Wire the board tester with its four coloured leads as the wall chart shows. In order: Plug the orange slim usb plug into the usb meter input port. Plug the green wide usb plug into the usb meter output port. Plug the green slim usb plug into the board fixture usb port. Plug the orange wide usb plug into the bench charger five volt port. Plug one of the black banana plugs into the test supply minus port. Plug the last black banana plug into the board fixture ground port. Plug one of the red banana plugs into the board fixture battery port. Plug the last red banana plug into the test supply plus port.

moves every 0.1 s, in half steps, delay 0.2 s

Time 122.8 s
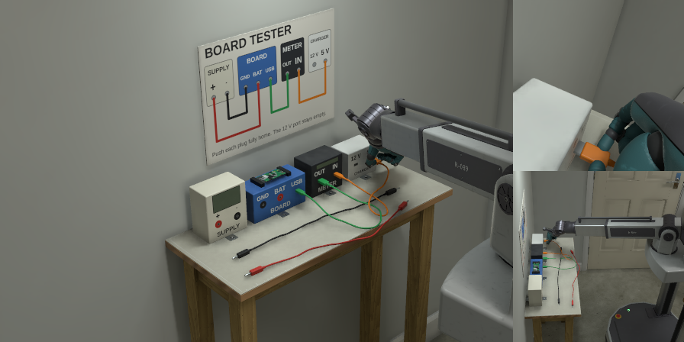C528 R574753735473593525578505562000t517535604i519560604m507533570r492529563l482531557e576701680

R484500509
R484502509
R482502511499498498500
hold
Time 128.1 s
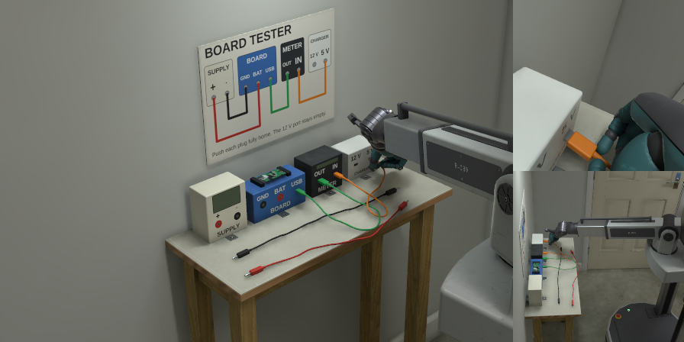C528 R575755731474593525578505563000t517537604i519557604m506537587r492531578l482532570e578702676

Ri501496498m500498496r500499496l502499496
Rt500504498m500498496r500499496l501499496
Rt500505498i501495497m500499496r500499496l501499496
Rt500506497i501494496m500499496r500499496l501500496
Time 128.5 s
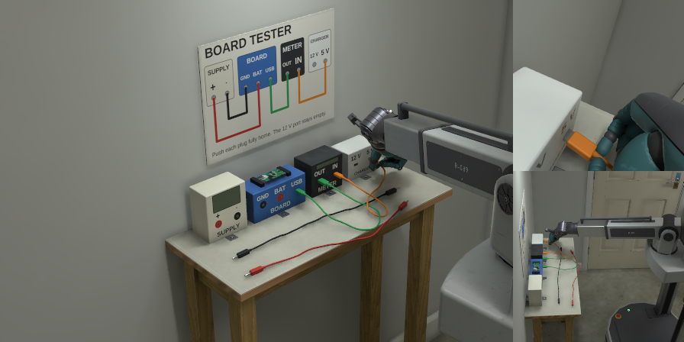C528 R576755731474593525578505563000t518538604i520555603m506534581r492530574l483531565e578702676

Rt500507497i501493496m500499496r500499496
R499500504t500506497i501494496m500499496r500499496l500500497
R499498504t501506497m500499496r500499496
R497498505t501507496i502493495m500499496r500500496l500500498
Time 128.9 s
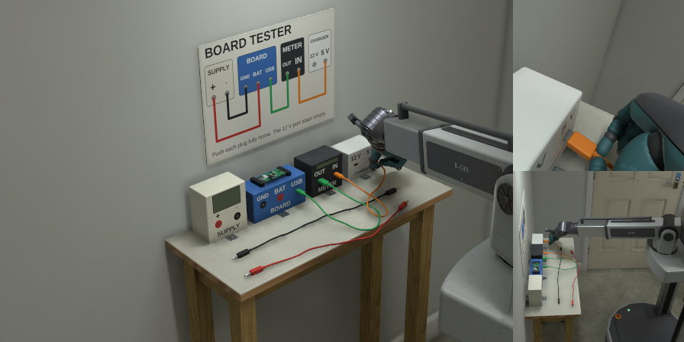C528 R576755731474593525578505563000t517539604i519554603m507532576r492528569l484530560e578702676

R496498507t501508496i502492495m500500497
R492498510t501509495m500500497r499500497l500501499
R487500512r499500497
R484502510i501492495m500501498
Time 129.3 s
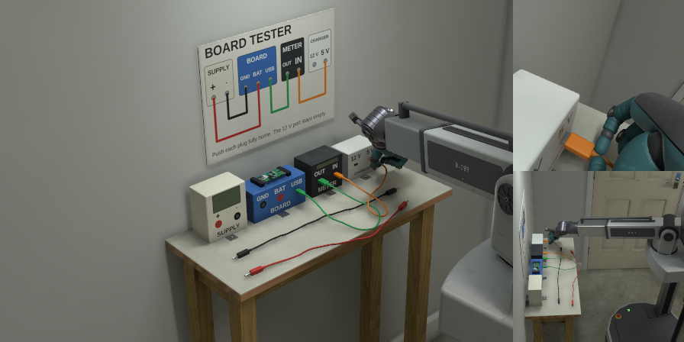C528 R576754732474593525578505562000t517539603i520554602m507532572r492528566l483530558e578702677

R485502512t501506497i501494497m500501500r500501498
R485502514t501504498i501495498m500501502r500501500l501500502
R485500512
R483500513t501503498i501496498m500500505r500501502l501500504
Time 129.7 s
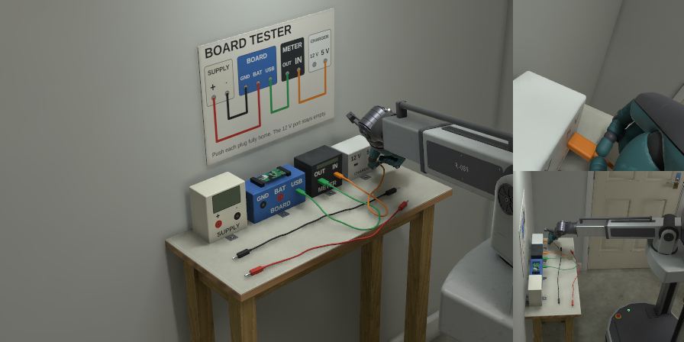C528 R575754733474593525578505562000t517539604i520554602m507533571r492529565l483531557e577702678

Rm500501505r500501503l501500505
Rm500501505l500500505
Rr499500502
Rm500500502
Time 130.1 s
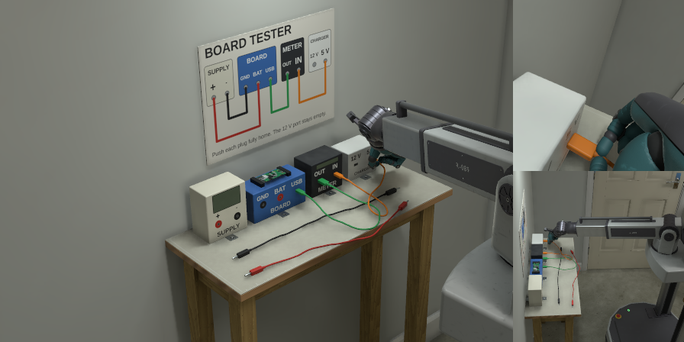C528 R575754733474593525578505562000t517539603i520555602m507533576r492530569l483531561e577702678

R485500514l501501502
Rm500500501
R485498514
R485498514
Rr500500499
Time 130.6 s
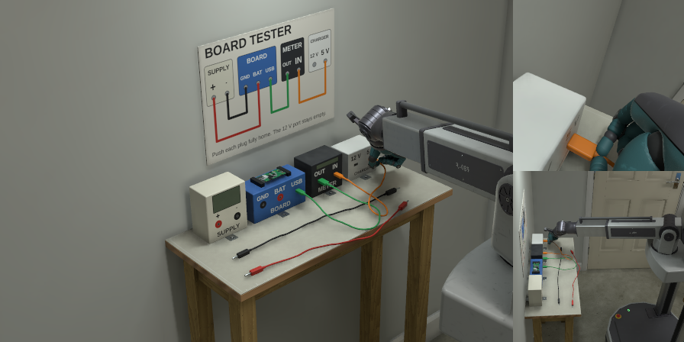C528 R575754733474593525578505562000t517539603i520555602m507533578r491530571l483531563e577702678

hold
hold
R488500509t501502499i501497499m500500501r500500499l501500502
R491500506t501498500i500502501m500501503r500501503l500500504
Rt500493502i498508503m500503505l500500505
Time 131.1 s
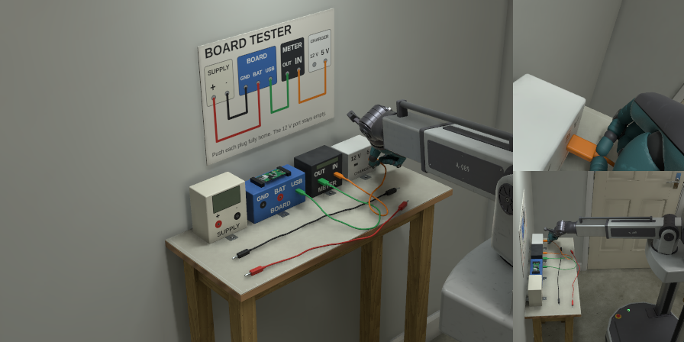C528 R575754733474593525578505562000t517539603i520555602m507533578r492530571l483531563e577702678

Rt500491502i498510503m500503508r500501503l500500505
Rt500491502i498511503m500501505r500501503
R496502507t500495500i498509502m499501504l500501502
R502502506t500499499i498509503r499500502l500501502
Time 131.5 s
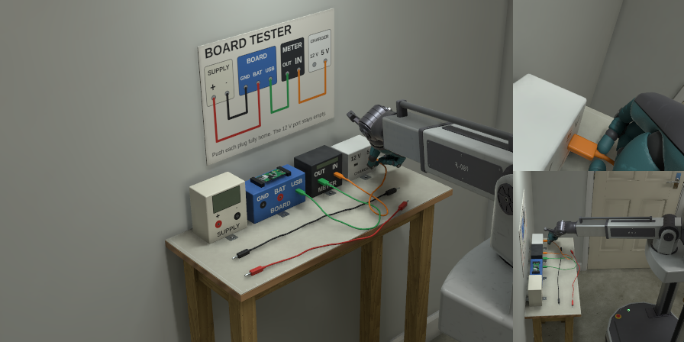C528 R575754733474593525578505562001t517532605i519560603m507536585r492531575l482531568e577701678

R506502500i499505502
R507498496i500499500r500500501l500501502
Ri500497499
R500500500
